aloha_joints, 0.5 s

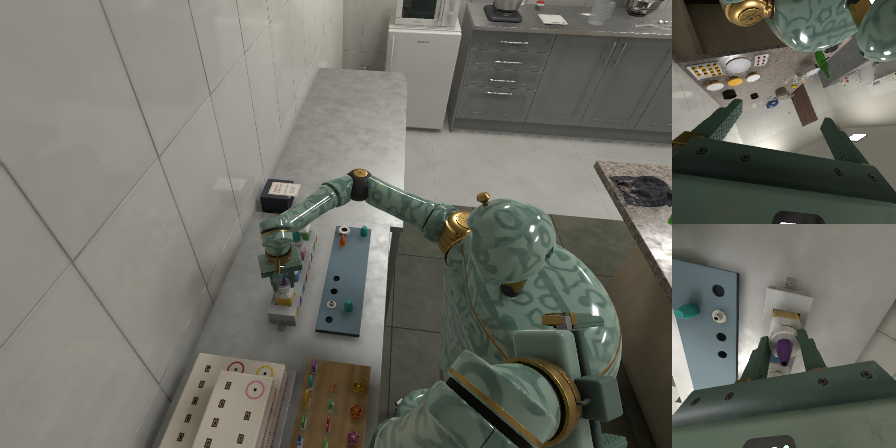R joints 106 47 -94 89 -122 109 -94, 558 -280 948, 0 0 -100, 98 18 0, 38. L joints 118 5 9 83 -132 -144 32, 182 265 1436, -84 -25 -48, -5 -84 54, 110. Torso joints 256. Base. Camera 483 421 1846, -8 -72 -69, -99 11 0
[2.060, 0.079, 0.148, 1.448, -2.298, -2.519, 0.554, 1.00, 1.859, 0.823, -1.638, 1.553, -2.124, 1.906, -1.635, 0.34, 0.256, 0.000, 0.000, 0.000]

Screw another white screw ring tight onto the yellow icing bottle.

[2.047, 0.077, 0.148, 1.455, -2.296, -2.522, 0.555, 1.00, 1.719, 0.825, -1.463, 1.558, -2.275, 2.012, -0.628, 0.30, 0.259, 0.000, 0.000, 0.000]
